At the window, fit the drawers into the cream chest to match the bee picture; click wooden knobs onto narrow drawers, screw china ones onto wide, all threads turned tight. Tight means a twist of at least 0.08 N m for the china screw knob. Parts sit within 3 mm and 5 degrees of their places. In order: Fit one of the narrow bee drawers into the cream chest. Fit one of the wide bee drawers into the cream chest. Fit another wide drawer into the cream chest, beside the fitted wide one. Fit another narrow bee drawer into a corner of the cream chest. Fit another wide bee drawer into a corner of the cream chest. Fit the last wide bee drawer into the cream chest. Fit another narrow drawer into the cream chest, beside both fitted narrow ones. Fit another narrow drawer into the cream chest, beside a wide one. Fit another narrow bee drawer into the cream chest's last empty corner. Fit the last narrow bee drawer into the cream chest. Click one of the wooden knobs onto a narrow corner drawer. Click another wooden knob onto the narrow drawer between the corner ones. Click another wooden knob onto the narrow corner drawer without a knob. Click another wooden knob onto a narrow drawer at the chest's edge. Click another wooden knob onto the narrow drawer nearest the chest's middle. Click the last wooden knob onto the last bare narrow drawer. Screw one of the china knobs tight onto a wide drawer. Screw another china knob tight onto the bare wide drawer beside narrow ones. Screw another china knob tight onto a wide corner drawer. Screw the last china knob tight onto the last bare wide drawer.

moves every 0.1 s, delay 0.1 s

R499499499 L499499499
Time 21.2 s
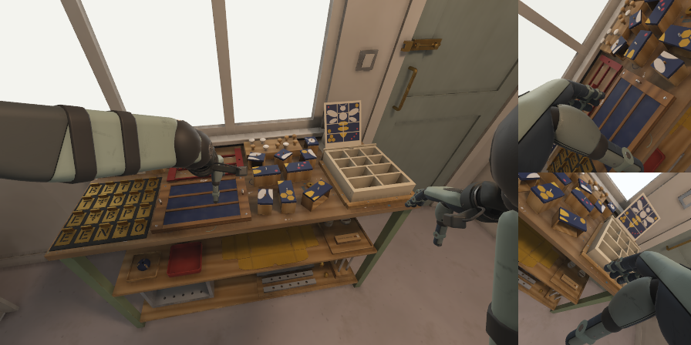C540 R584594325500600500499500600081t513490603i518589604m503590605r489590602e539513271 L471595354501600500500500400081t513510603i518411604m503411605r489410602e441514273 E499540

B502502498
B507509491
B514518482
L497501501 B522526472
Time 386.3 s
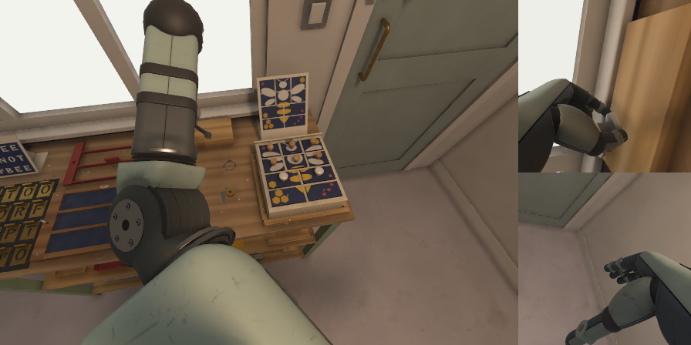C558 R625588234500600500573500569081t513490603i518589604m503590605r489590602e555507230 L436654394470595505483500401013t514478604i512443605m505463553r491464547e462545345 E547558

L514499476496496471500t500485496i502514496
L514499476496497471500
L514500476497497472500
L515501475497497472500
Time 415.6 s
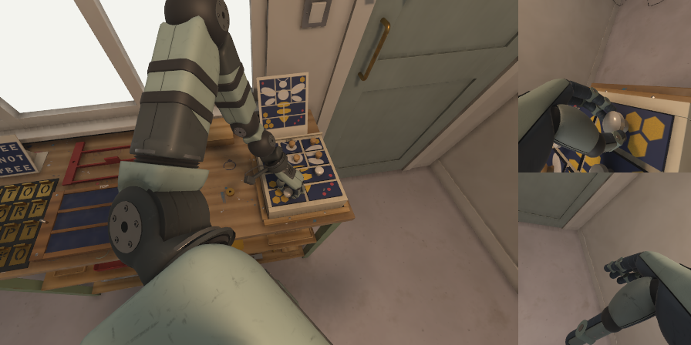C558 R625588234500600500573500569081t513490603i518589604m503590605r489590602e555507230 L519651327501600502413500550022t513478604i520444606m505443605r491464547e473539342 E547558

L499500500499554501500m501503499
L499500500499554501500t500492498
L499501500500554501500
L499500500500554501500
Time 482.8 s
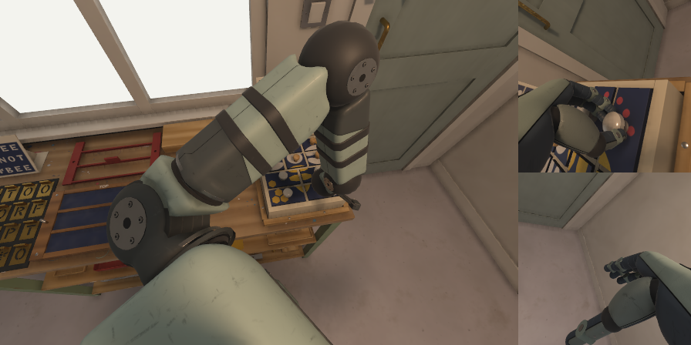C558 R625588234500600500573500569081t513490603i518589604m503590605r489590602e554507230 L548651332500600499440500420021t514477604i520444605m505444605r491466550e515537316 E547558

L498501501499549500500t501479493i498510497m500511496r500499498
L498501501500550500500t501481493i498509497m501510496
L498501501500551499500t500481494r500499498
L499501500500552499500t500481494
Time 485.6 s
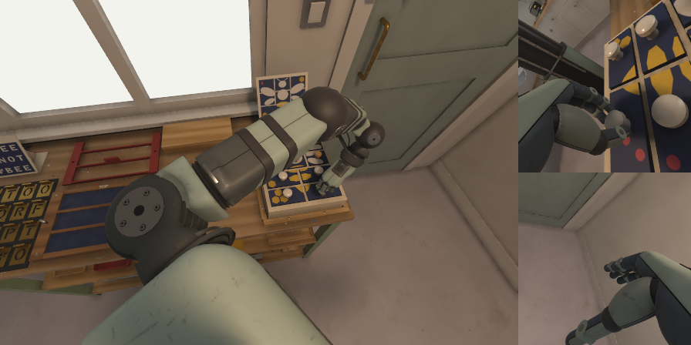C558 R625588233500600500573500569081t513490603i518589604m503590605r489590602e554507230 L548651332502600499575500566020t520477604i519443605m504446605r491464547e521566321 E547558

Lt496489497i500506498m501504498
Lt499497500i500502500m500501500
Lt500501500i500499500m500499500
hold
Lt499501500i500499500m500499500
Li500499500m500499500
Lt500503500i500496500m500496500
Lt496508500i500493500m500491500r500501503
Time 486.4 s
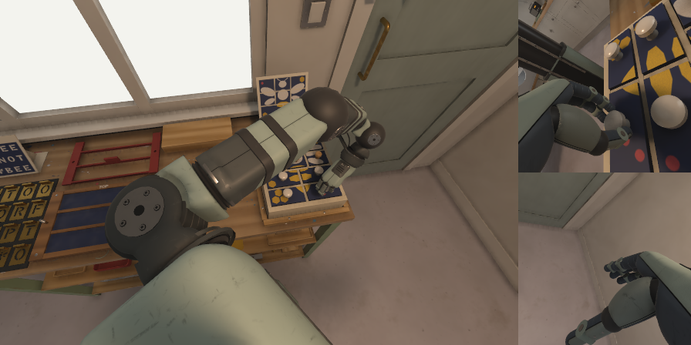C558 R625588233500600500573500569081t513490603i518589604m503590605r489590602e554507230 L548651332502600499576500566024t521479604i520441605m504444605r491464547e521566321 E547558

Lt495510500i500491500m501486500r500502505
Lt494511500i500490500m501487500r500502506
Lt496511500i500489500m501489500r500501505
Lt497508500i500493500
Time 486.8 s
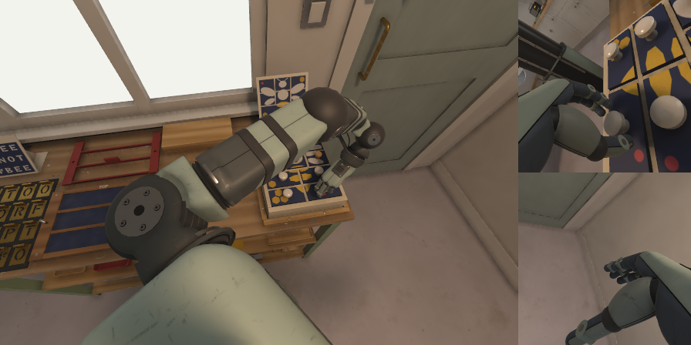C558 R625588233500600500573500569081t513490603i518589604m503590605r489590602e554507230 L548651332502600499576500565048t515490604i520430606m505429605r491466552e521566320 E547558

Lt498505500r500500502
hold
hold
hold
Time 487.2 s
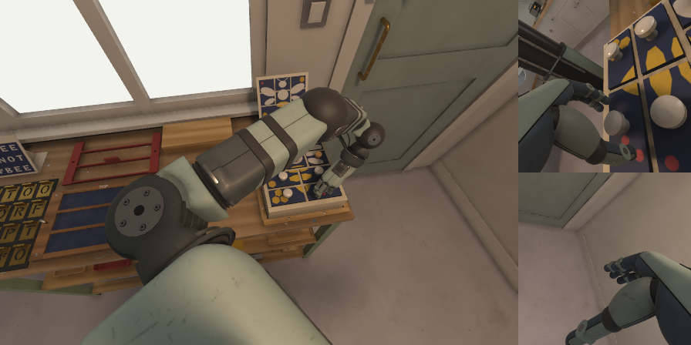C558 R625588233500600500573500569081t513490603i518589604m503590605r489590602e554507230 L548651332502600499576500565060t513497604i520425606m505425605r491466555e521566320 E547558

L498499499
hold
L498493499
L499479499
L498464499500499500500
L494453500500497500500
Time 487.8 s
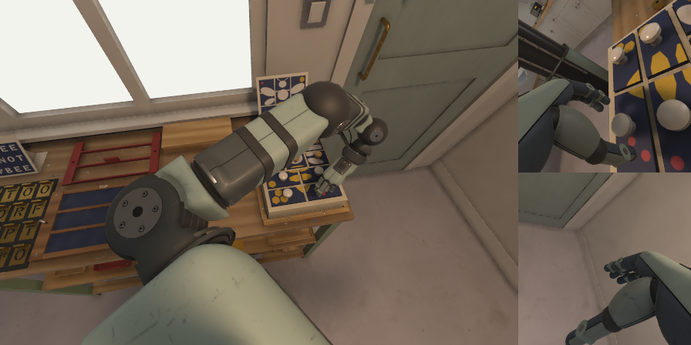C558 R625588233500600500573500569081t513490603i518589604m503590605r489590602e554507230 L548646332502600499576499566060t513497604i520425606m505425605r491466555e521563320 E547558

L488453502500492500500
L477465505500482500500
L467480507500474500500
L462489508500469500500
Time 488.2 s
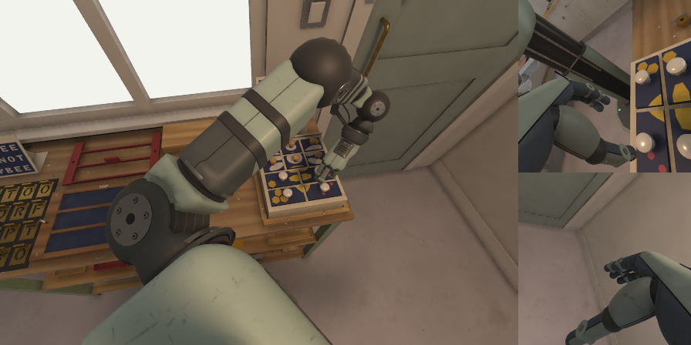C558 R625588233500600500573500569081t513490603i518589604m503590605r489590602e554507230 L542630333502600500563499578060t513497604i520425606m505425605r491466555e516548321 E547558

L463493508500467500500
L465494507500466500500
L467494507500465500500
L468495507500465500500
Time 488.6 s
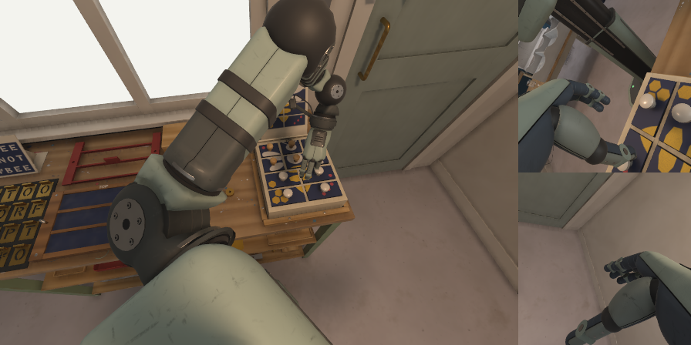C558 R625588233500600500573500569081t513490603i518589604m503590605r489590602e554507230 L528627336502600500520499598060t513497604i520425606m505425605r491466555e507536323 E547558

L469495506500464500500
L469495506500464501500
L470495506500464501500
L471495506500463500500
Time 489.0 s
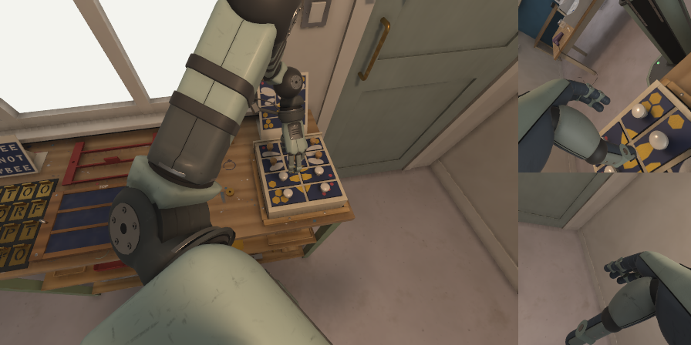C558 R625588233500600500573500569081t513490603i518589604m503590605r489590602e554507230 L515625340501600501469499595060t513497604i520425606m505425605r491466555e496528326 E547558

L472495506501463500500
L472495505501463500500
L472495505500463500500
L472495505500464500500
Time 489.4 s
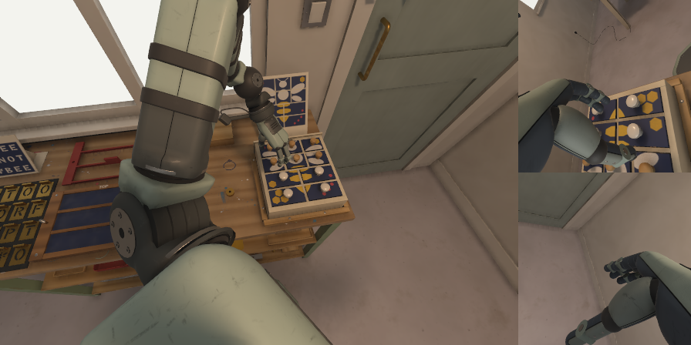C558 R625588234500600500573500569081t513490603i518589604m503590605r489590602e555507230 L503623343501600501420500560060t513497604i520425606m505425605r491466555e480520326 E547558

L472495506500463500500
L472494506500463500500
L472494505500463500500
L471495505501464500500
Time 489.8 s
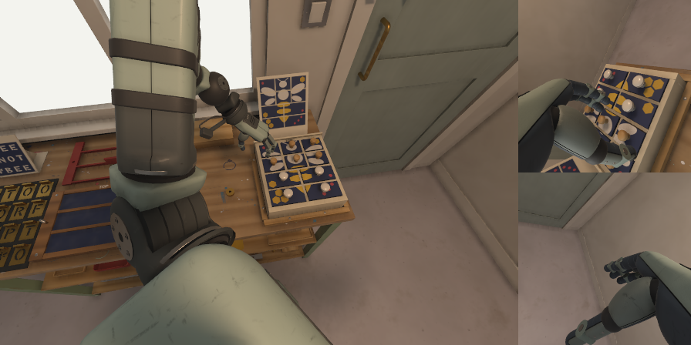C558 R625588234500600500573500569081t513490603i518589604m503590605r489590602e555507230 L493622345500600501402500518060t513497604i520425606m505425605r491466555e472516324 E547558

L471495505501464500500
L471495505500464500500e496493492
L470495505500464500500e504495493
L470494506500465500500e512498497
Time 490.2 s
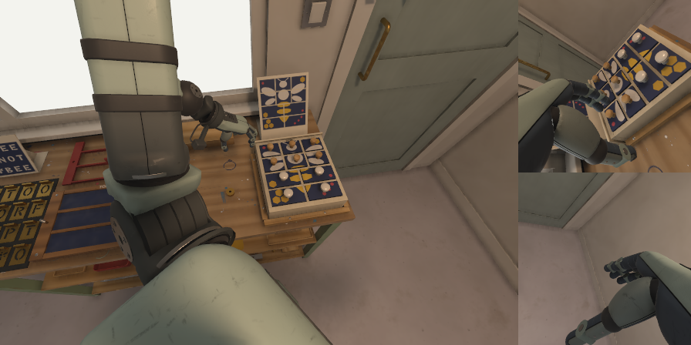C558 R625588234500600500573500569081t513490603i518589604m503590605r489590602e555507230 L481620348500600500406500466060t513497604i520425606m505425605r491466555e466512321 E547558

L469494507501465500500e511499498
L467494508501466500500e507498497
L466494508501468500500
L464493508500469500500
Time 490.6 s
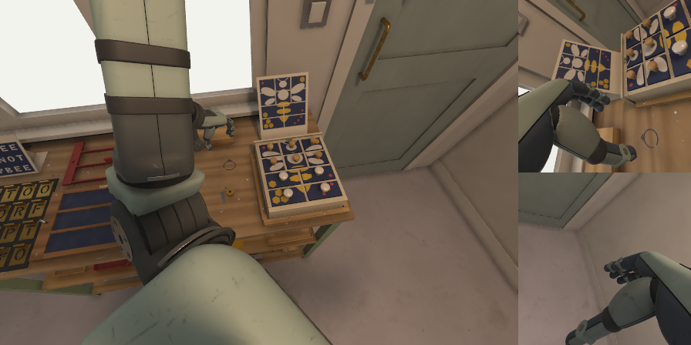C558 R625588234500600500573500569081t513490603i518589604m503590605r489590602e555507230 L468618352500600501434500425060t513497604i520425606m505425605r491466555e468511319 E547558

L465494507500472500500
L471495505500479500500
L479496502501485500500
L488497500
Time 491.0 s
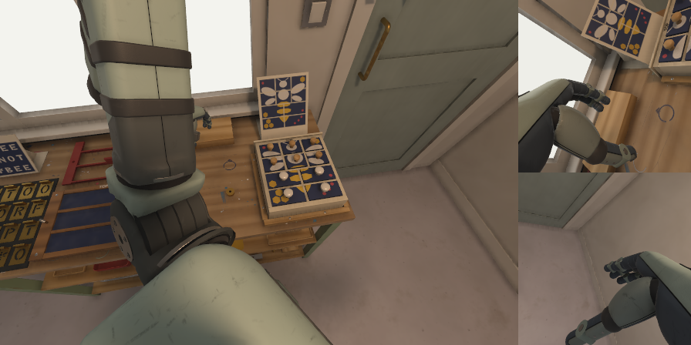C558 R625587234500600500573500569081t513490603i518589604m503590605r489590602e555507230 L455616355500600500464500407060t513497604i520425606m505425605r491466555e468510318 E547558

hold
hold
hold
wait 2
L500500498e507503504
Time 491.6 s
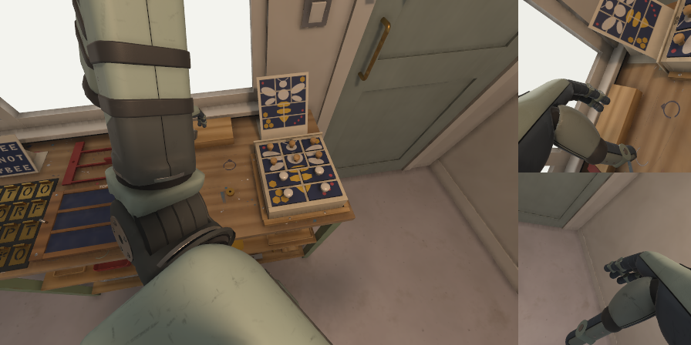C558 R625587234500600500573500569081t513490603i518589604m503590605r489590602e555507230 L453615355500600501468501405060t513497604i520425606m505425605r491466555e468510317 E547558

Le508504506
L500500498
hold
hold
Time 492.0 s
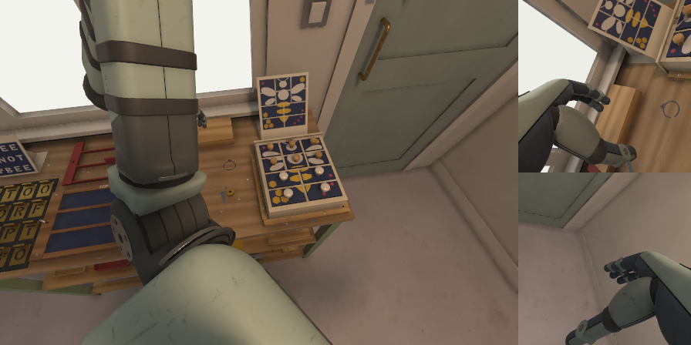C558 R625588234500600500573500569081t513490603i518589604m503590605r489590602e555507230 L453616355500600501468501405060t513497604i520425606m505425605r491466555e470511319 E547558

hold
hold
L500499499
hold
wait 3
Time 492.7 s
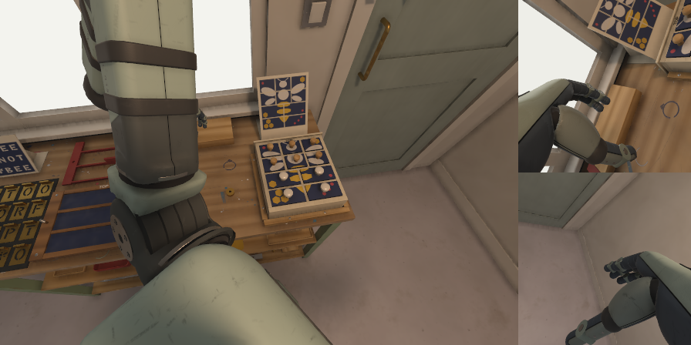C558 R625588234500600500573500569081t513490603i518589604m503590605r489590602e555507230 L454616355500600501468501405060t513497604i520425606m505425605r491466555e470511319 E547558

hold
hold
hold
hold
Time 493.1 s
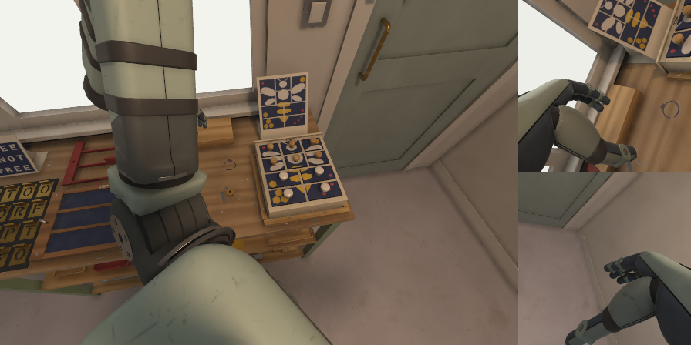C558 R625588234500600500573500569081t513490603i518589604m503590605r489590602e555507230 L454616355500600501468501405060t513497604i520425606m505425605r491466555e470511319 E547558

hold
hold
hold
hold
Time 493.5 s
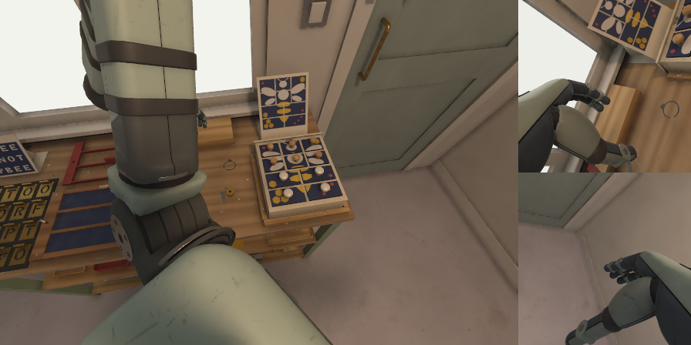C558 R625588234500600500573500569081t513490603i518589604m503590605r489590602e555507230 L454616355500600501468501405060t513497604i520425606m505425605r491466555e470511319 E547558

done
